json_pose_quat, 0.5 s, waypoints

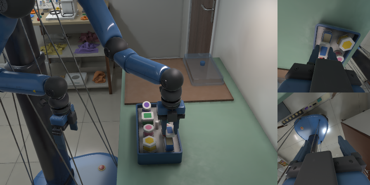R 151 -221 91, 0 0 -100, 0 -100 0, 94. L 525 -126 107, 0 1 -100, -96 -28 0, 32. Base. Camera 607 -883 793, -21 80 -56, 97 23 -3
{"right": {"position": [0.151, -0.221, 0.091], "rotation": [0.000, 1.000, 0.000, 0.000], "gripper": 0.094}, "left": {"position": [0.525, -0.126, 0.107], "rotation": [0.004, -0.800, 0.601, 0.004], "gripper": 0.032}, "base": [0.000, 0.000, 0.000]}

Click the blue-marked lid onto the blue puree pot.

{"right": {"position": [0.150, -0.221, 0.091]}, "left": {"position": [0.528, -0.152, 0.104], "rotation": [0.002, -0.795, 0.606, 0.001], "gripper": 0.022}}
